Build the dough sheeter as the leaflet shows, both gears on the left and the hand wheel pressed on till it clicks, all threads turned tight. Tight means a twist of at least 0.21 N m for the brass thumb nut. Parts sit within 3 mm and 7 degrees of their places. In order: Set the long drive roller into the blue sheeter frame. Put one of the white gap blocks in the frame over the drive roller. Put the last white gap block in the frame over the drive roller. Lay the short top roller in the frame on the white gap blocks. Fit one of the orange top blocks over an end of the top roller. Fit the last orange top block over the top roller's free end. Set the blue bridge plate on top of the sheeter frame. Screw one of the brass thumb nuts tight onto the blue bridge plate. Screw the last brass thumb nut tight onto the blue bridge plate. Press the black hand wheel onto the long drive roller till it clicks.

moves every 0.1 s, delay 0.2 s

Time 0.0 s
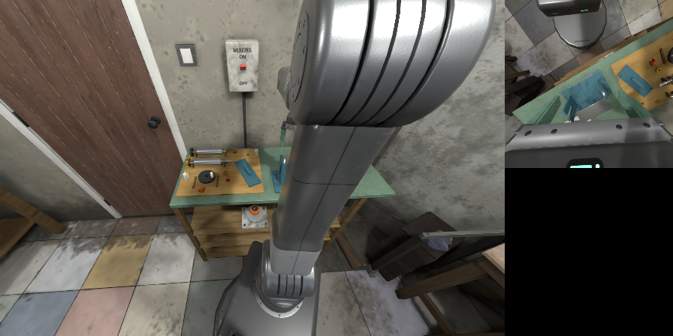C544 R538597380500600500407500536110e517509294 E521544

hold
B501501505
B504503516
R500500500 B508507531
B511511546
B514513557
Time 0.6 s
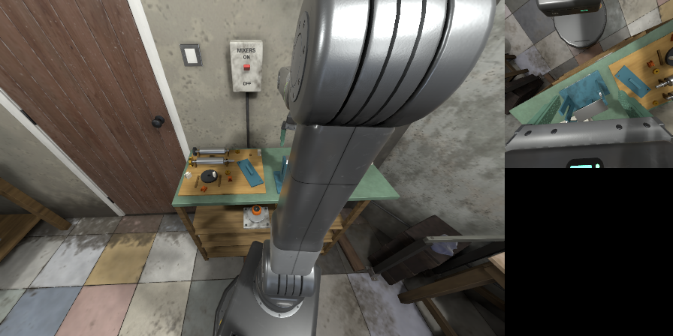C544 R538597380500600500407500536110e518509294 E521544

B516514565
B516515569
B516516568
B515515563
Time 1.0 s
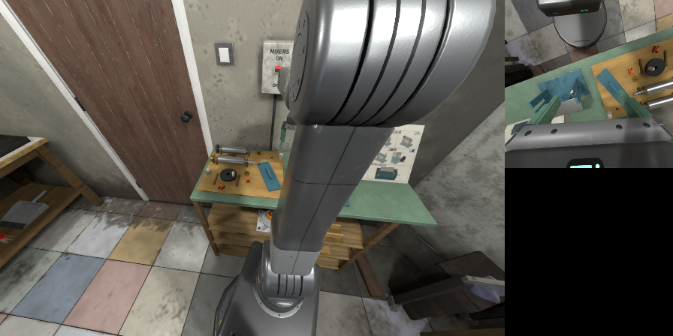C544 R538597380500600500407500536110e517509294 E521544

B513512555
B510509544
B507506529
B503503514
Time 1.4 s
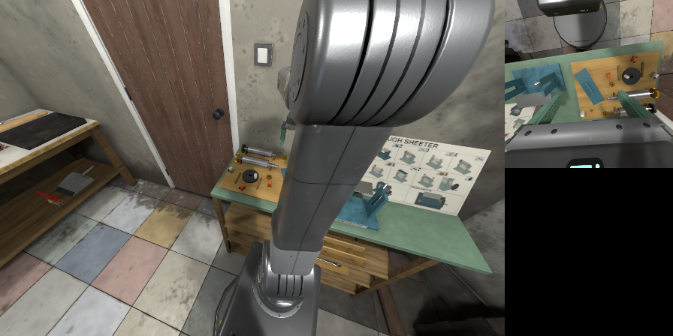C544 R538597380500600500407500536110e517509294 E521544

hold
hold
hold
hold
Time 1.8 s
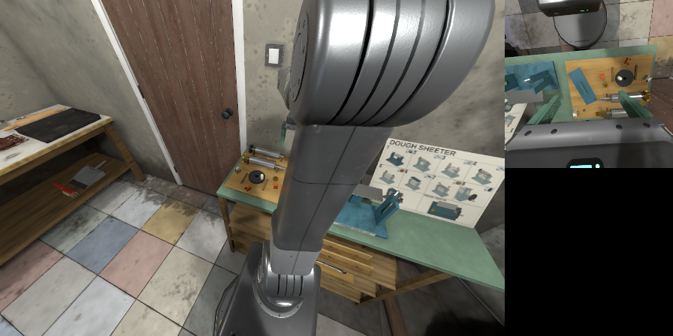C544 R538597380500600500407500536110e517509294 E521544

E499500
E486500
E459501
E429502
E411502
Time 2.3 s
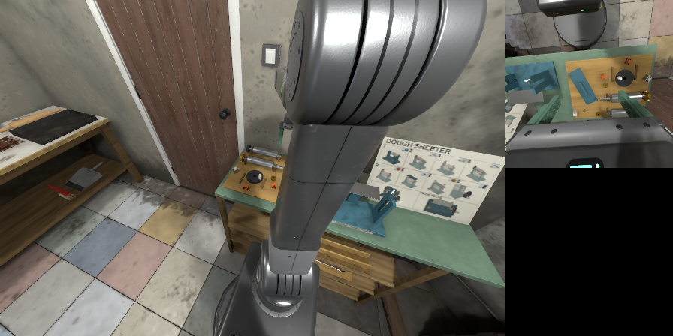C544 R524597383500600500404500527110e511509296 E516544

E413502
E437501
hold
hold
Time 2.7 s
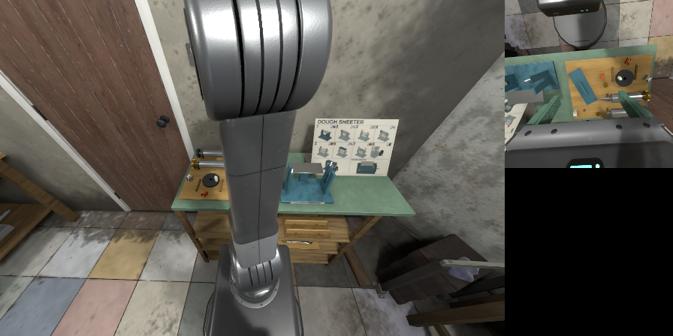C544 R476597385500600500400500496110e491509298 E498544

hold
hold
hold
hold
R496503502500503500500
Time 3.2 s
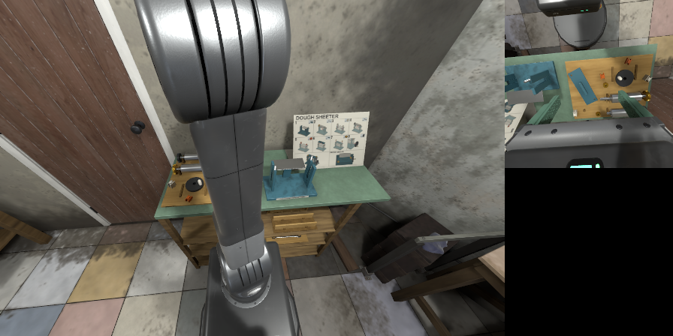C544 R468597383500600500400500491110e488509298 E495544

R492506504500506500500
R486510508500511500500
R482514510500514500500
R478517512500516500500
R477517513500518500500
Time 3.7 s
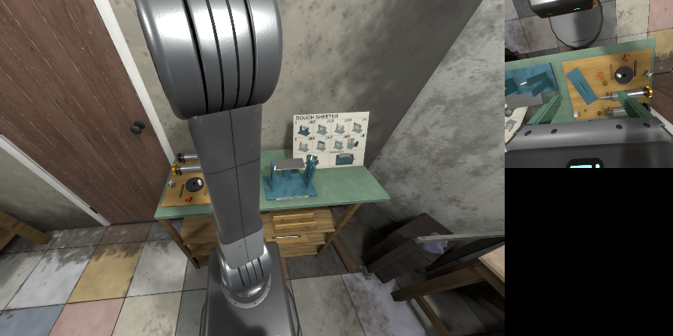C544 R464600386500600500400500503110e485510303 E495544

R476517513500519500500
R476518513501518501500
R476518513501518501500
R477517513500518500460
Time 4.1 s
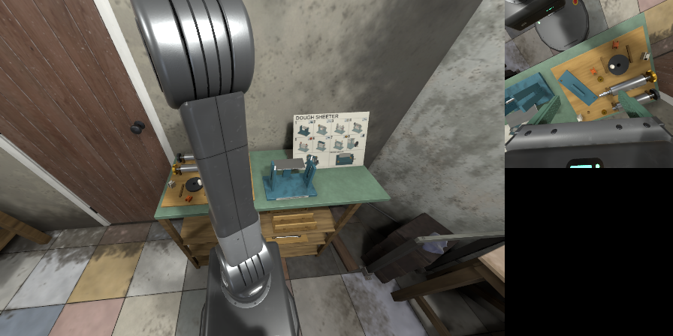C544 R453608392501600499405501530110e478512313 E495544

R477517513500518500500
R477517513500518501500
R477518512501518501500
R476518513501518500500
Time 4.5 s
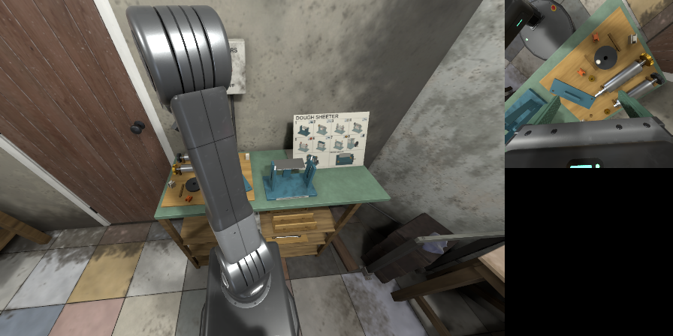C544 R442617399500600499419501558104e471516322 E495544

R476518513500518500500
R476517513500518500500
R477517513501518501500
R477517513501518501500
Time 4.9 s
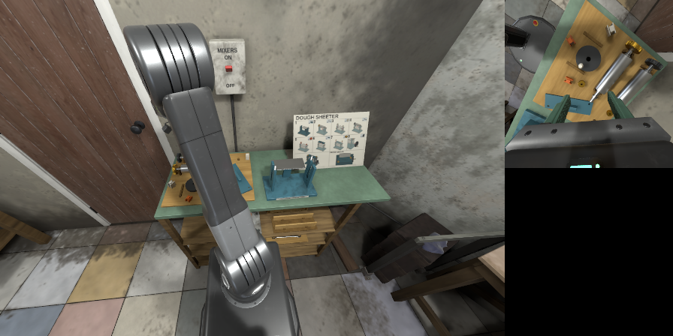C544 R432624404501600499435501576070e463521331 E495544

R477518512500518500500
R477518513500518500500
R477517513501518501500
R479515511501517501500
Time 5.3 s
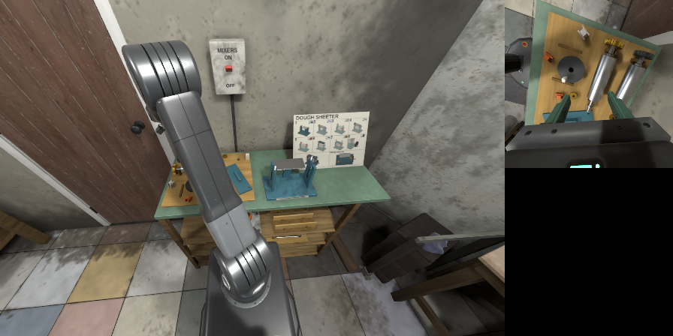C544 R421632410501600499459501591070e454528339 E495544

R482513509500515500500
R486510508500512500500
R490507506500508501500
R494504503501505501500
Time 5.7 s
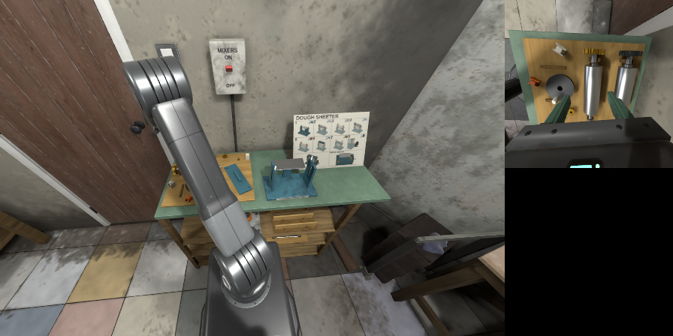C544 R412639415501600499483501599070e448534345 E495544

R498502501
R500500499500501500500
R501499499
hold
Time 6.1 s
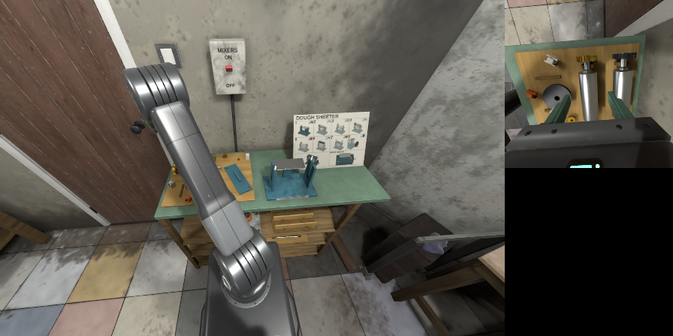C544 R410641416500600500489500599070e447535346 E495544

hold
hold
R501498499
R502498498
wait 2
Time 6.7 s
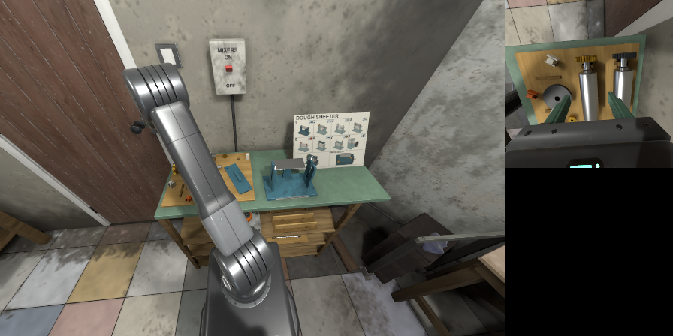C544 R410641416500600500490500599070e447535345 E495544

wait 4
R504505500
R509512500
R514520500
R517525500500501500500
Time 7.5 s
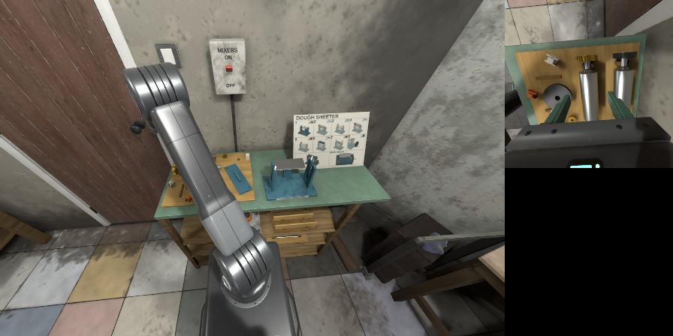C544 R411643416500600500490500599070e447536346 E495544

R515526500
R511523500
R507521500
R504520499
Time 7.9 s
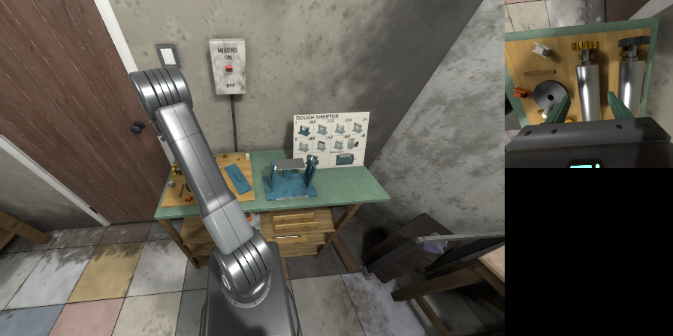C544 R417655417500600500491501600070e447539350 E495544

R501516499
R501511499
R501505499
R501501499
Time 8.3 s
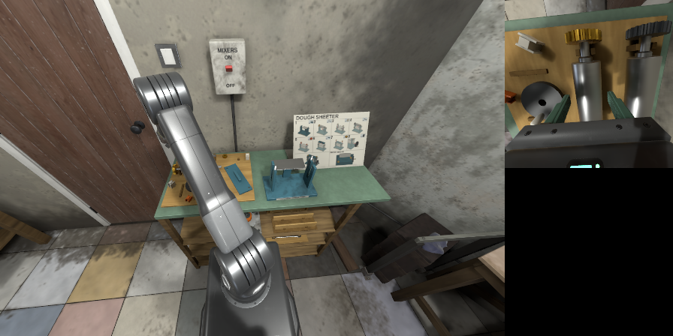C544 R418662417500600500491501600070e445542353 E495544

hold
hold
R501499499501500500460
R501499499501500500460
R501499500500500501460
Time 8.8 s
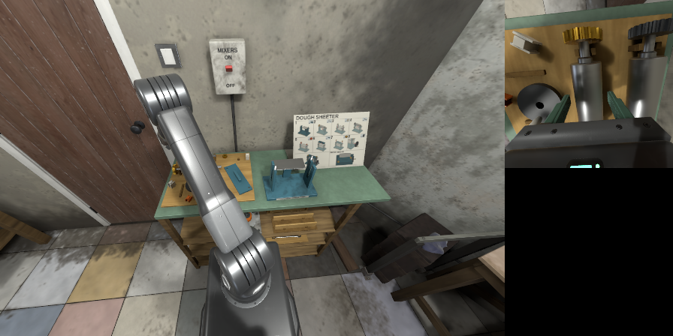C544 R418663417500600500491500600070e445542353 E495544

R501499500500500501460
R501499499500500500490
R501499499500500500490
R501499499500500500490
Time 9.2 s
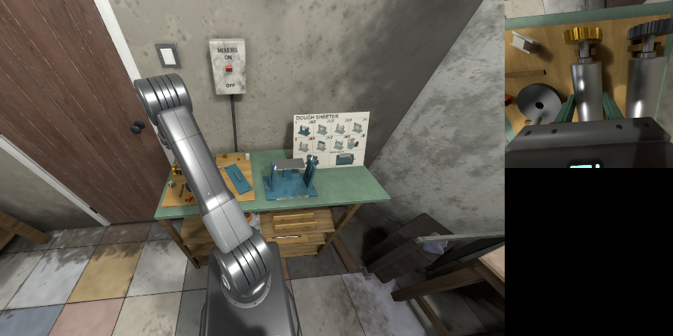C544 R418663417500600500491500600049e445542353 E495544

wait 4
R501491499
R502481499
R504466499
R508457498501500500500
R523457495504500500500
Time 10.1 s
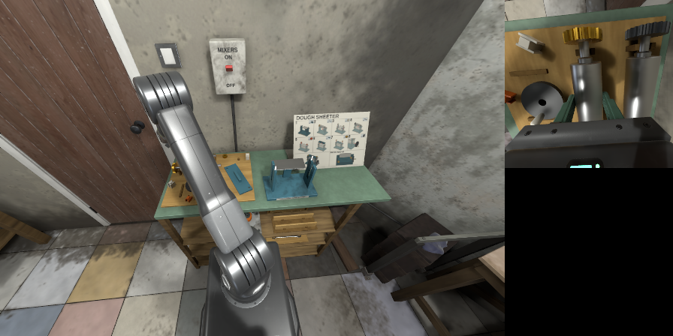C545 R419656416500600500491500600049e447538350 E495544

R538466492506500501500
R547474491507500501500
R549479490507500500500
R548481490508500500500
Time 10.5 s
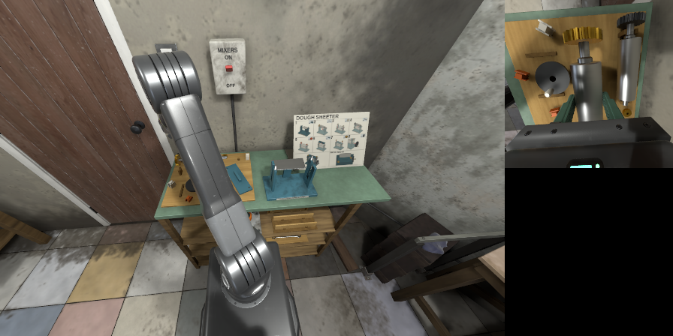C544 R433642414499600508491492599049e459527341 E495544

R548480490508500501500
R549480490507500501500
R550480490507500500500
R549480490508500500500
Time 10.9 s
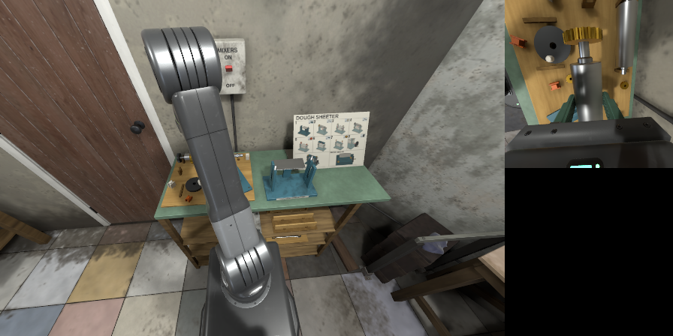C544 R454635410497598519491481598049e472518330 E495544

R548480489508500500500
R549480489508500500500
R549480490508500501500
R549480490508500501500
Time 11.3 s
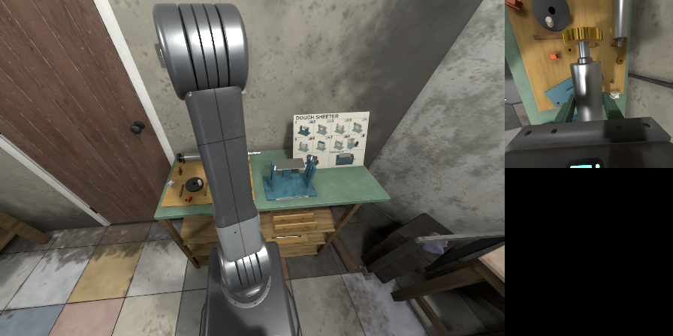C544 R475628406497595531490469595049e483513317 E495544

R549481490508500500500
R549484490508500500500
R550486490507500500500
R551488490507500500500
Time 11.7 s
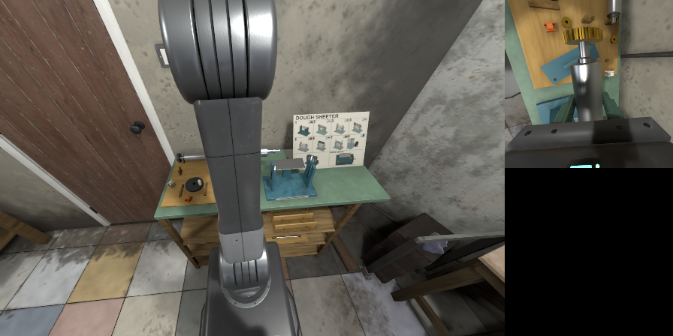C544 R497621402495591542491458590049e489510305 E495544

R550488490508500500500
R550488490509500501500
R551489490509501501500
R550490490508501500500
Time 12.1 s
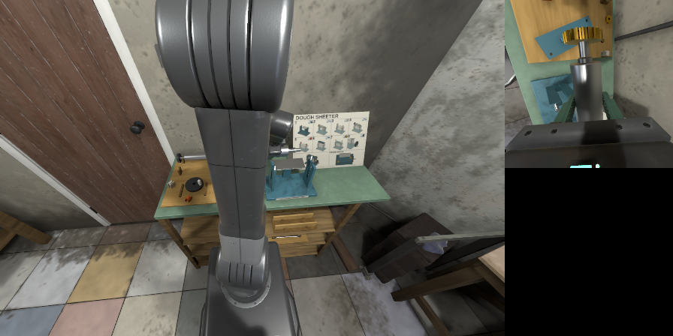C544 R519617397493585552491448585049e492509300 E495544

R546492491507500500500
R534503493505500500500
R520514496503500500500
R508516498
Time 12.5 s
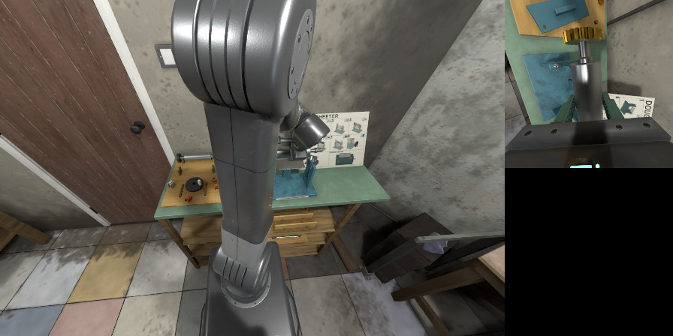C544 R538616394493580560491439579049e496510302 E495544

R502511498
R499504498
hold
R499497499
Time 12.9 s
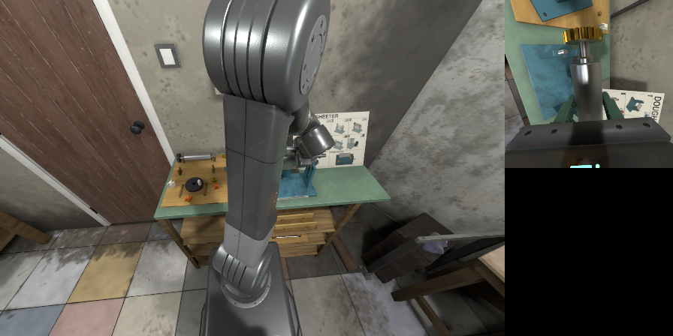C544 R540622393493579561491439579049e500511307 E495544

R499497499
hold
hold
R498497499501500500500
R497497499
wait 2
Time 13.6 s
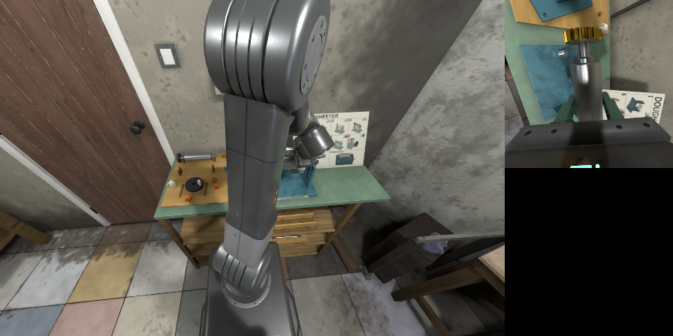C544 R540623393493579561492439579049e500511307 E495544

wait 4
R499504499501500499500
R499511499
R499514499501500500500
R499513498
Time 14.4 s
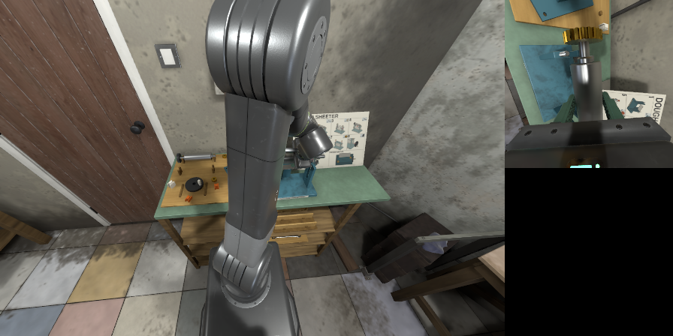C544 R540625394493579561491438578049e501511309 E495544

R499510498
R499509498
R500509499
R500511498
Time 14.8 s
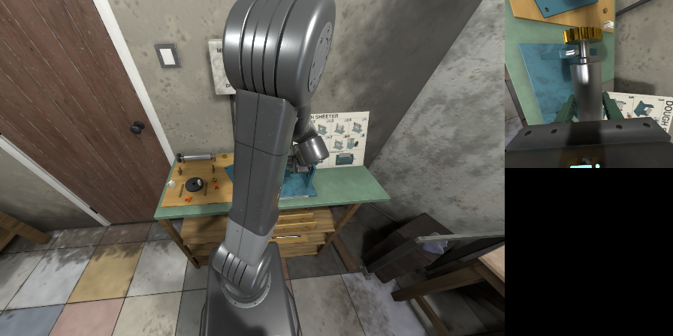C544 R540632394493579562491438578049e504512313 E495544

R499517498
R499524499
R499529499
R499528498
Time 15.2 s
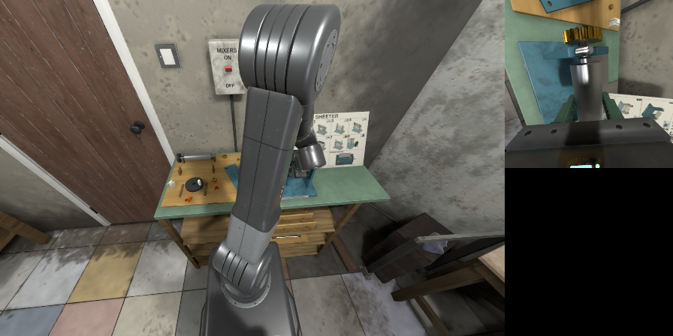C544 R540641394493578562491438578049e509515321 E495544

R499523498
R499516498
R499511498
R499507498
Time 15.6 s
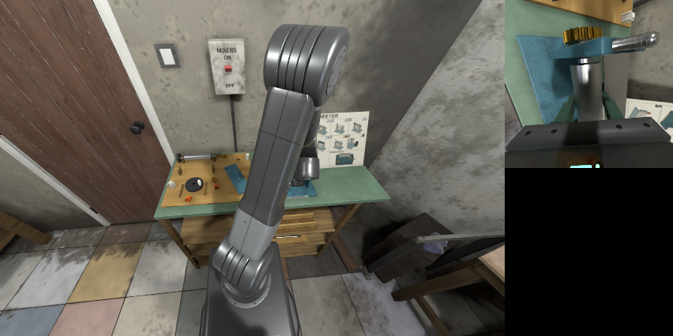C544 R540652394493579561491438578049e517520329 E495544

hold
hold
hold
R499500499500501500510
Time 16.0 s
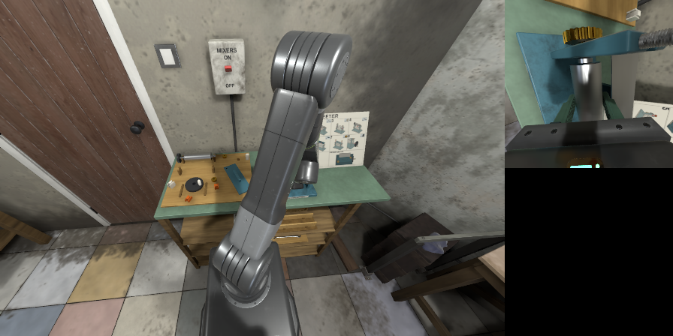C544 R540655394493578562491438578049e519521331 E495544

R499500499500501500508
R499500499500500500500
hold
R500499499
R500494495
R500487490
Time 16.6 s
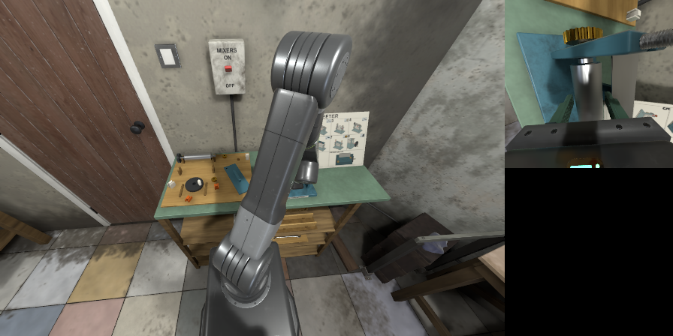C544 R540655394493578562491438578057e519521332 E495544

R500480487
R500474486
R498466486
R495459488499499500500
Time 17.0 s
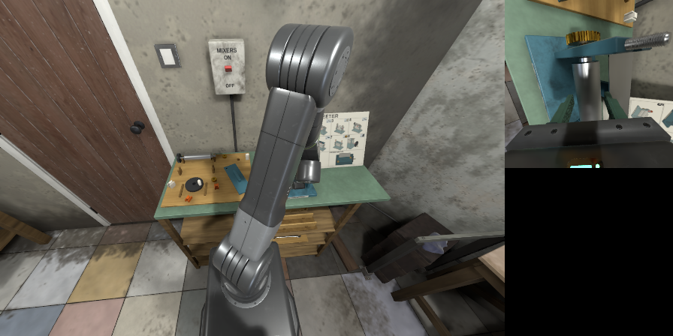C544 R540648389493578562491438578057e513516323 E495544

R484458493497494499500
R474461497495488499500
R470464498494486499500
R470467499494486498500
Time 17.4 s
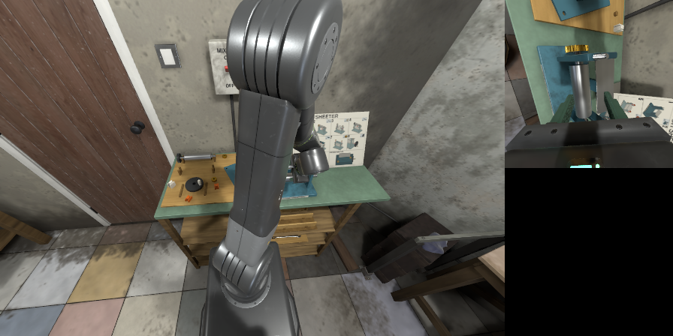C544 R536631385490580559486440579057e499510306 E495544

R469476501494486498500
R469486503494486498500
R470493506494485498500
R470497507494484497500
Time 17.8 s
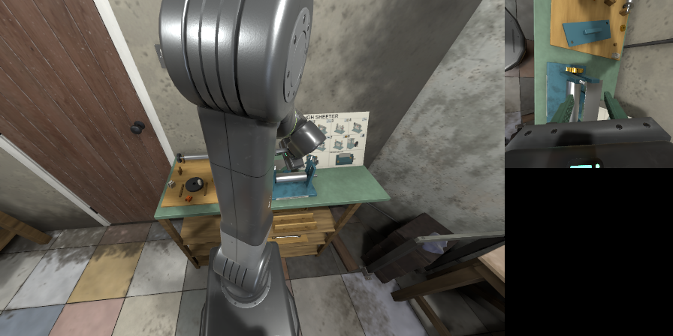C544 R521618386480586546465450579057e493509297 E495544

R472502510495485497500
R474507512495485497481
R477512515495485496500
R479517516495484495500
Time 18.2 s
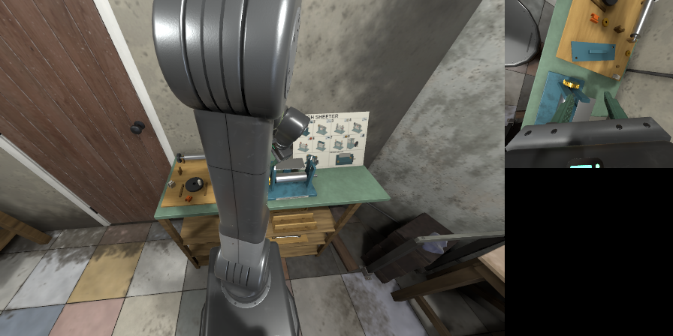C544 R510619389476590535447457573057e493510302 E495544

R480519519495484495500
R481519521495484495500
R482519523496484495500
R484519525497484495500
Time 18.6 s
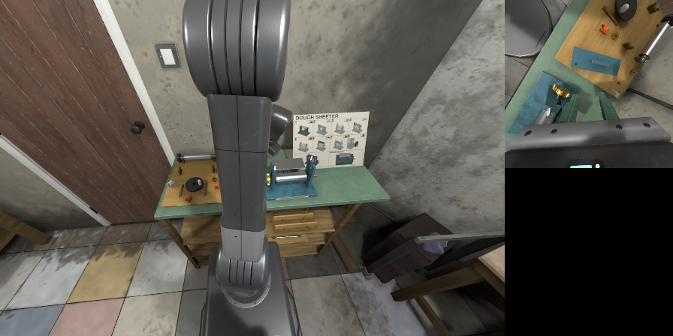C544 R501626397476595521428468561038e493512318 E495544

R485519528497484494500
R487518530497484494500
R489518532497484494500
R491519534498484493500
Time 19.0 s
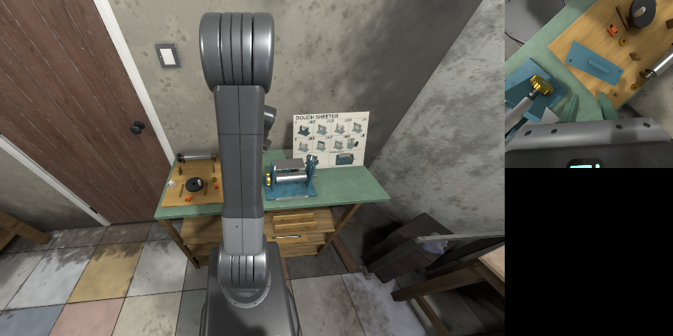C544 R494635409481598510412478543038e490519335 E495544

R492519537499484493500
R493518538499485493500
R495516538499485493500
R496515537500485494500
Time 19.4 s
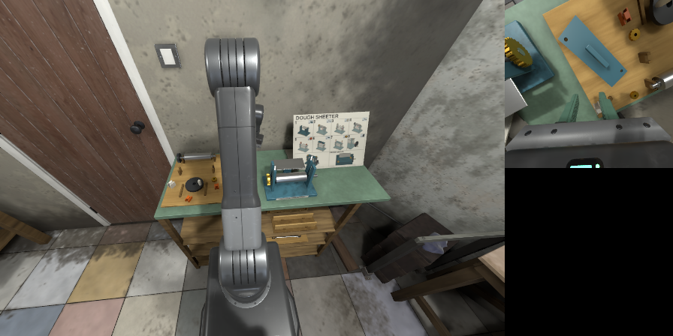C544 R490643425489599502403489520038e485529353 E495544

R498512533500488495500
R500508528500492496500
R500504520501494497500
R500502513501496498500
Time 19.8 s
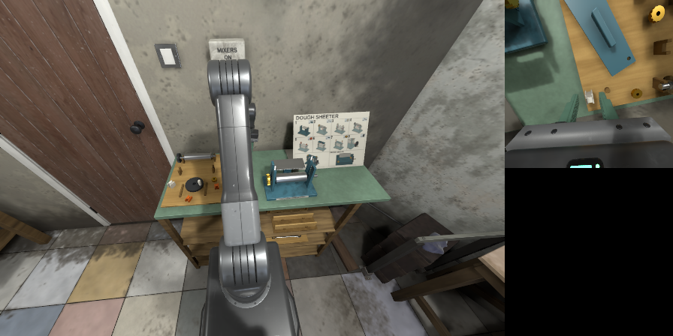C545 R489650440498600500400498500038e482539365 E495544

R500501506501498499500
hold
hold
hold
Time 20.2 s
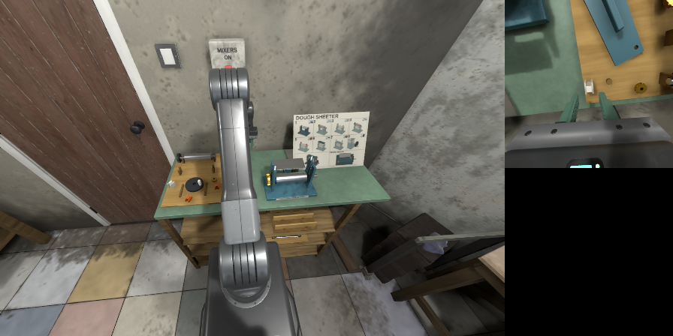C545 R489651446500600500400500495038e481542368 E495544

hold
hold
hold
R501499499
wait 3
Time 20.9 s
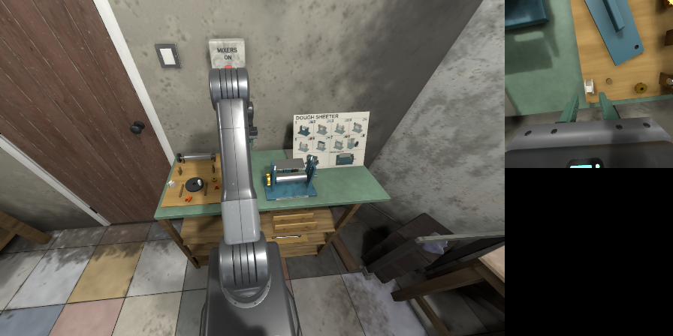C545 R489651445500600501400500495038e481542367 E495544

R500507499
R500516498
R500522498
R500522499
R500518499
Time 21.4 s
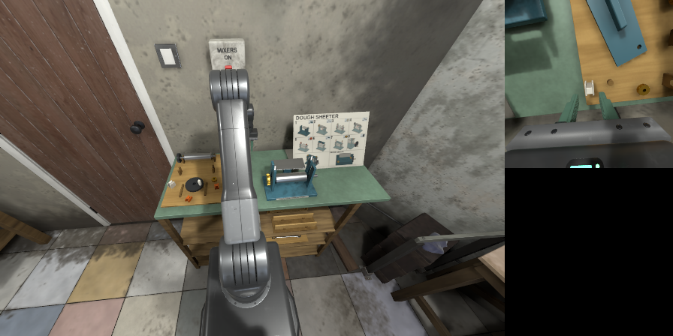C545 R489656445500600500400500495038e481544370 E495544

R500513499
R500507499
hold
hold
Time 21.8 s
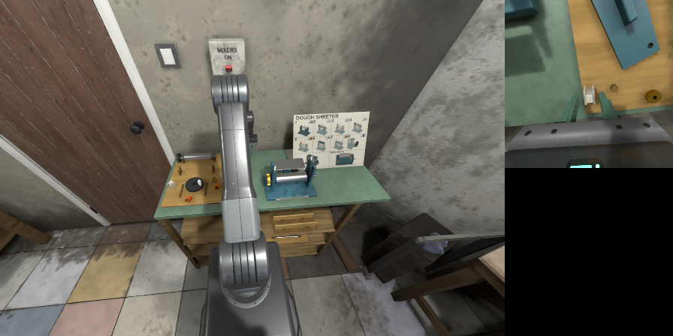C545 R489663445500600500400500495038e481547372 E495544

hold
R500499499500500500462
hold
hold
hold
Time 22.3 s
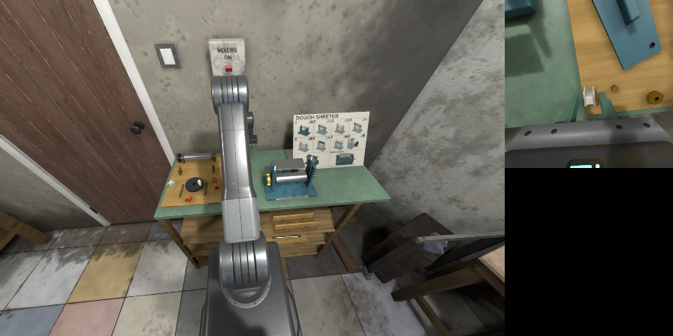C545 R489663445500600500400500495036e481547372 E495544

hold
hold
R500495499
R500487499
R501479493
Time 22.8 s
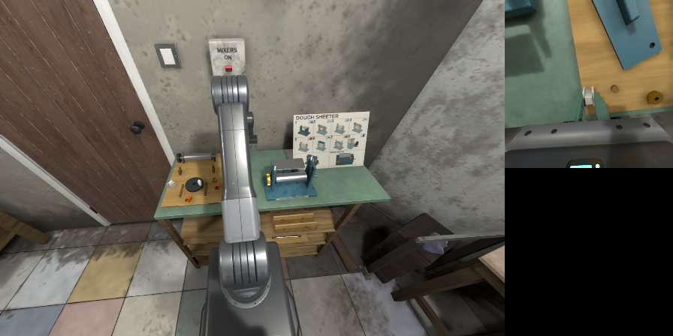C545 R489663445500600500400500495020e481547372 E495544

R502473483
R504470471500499500500
R506471462
R508473458
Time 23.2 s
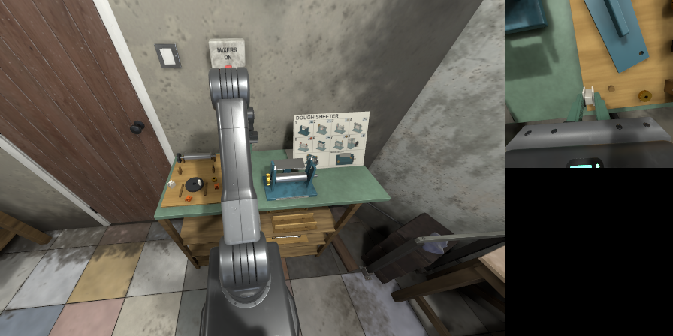C545 R490652438500600501400500495020e482538363 E495544

R511473458499499500500
R515472460
R519471462
R523470464500499500500
